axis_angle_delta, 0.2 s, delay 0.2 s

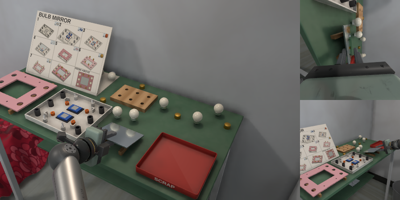R 580 -117 61, 91 0 -42, 42 0 91, 24. Base. Camera 41 -535 702, 72 37 -58, 48 -88 3

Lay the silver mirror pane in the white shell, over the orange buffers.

position: 0.2 0.0 0.5; rotation: 0.57 -0.72 -0.40 0.1; gripper: 2.4
base: 0.0 0.0 0.0
